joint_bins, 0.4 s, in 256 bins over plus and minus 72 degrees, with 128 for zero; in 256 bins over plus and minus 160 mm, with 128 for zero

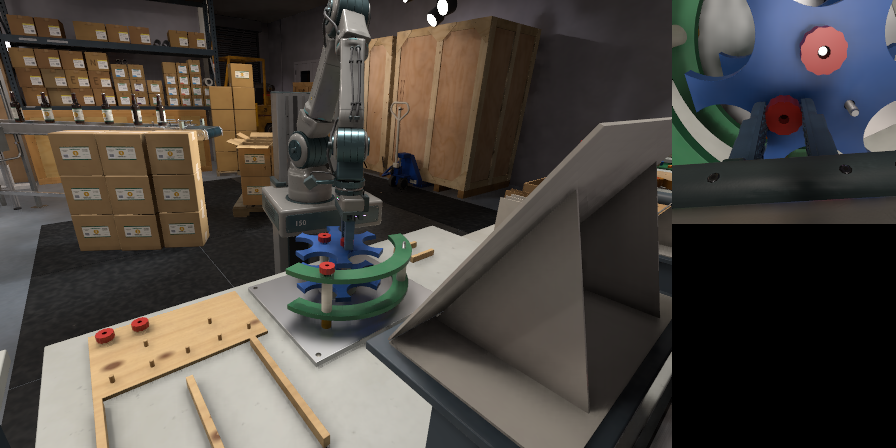R joints -20 22 -28 129 20 32 80, 435 -31 146, 0 0 -100, -97 23 0, 29. Torso joints 562. Base. Camera 1098 -338 470, -86 36 -36, 38 93 2

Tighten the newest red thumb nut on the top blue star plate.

128 127 127 128 127 129 129 44 128 128 128 128
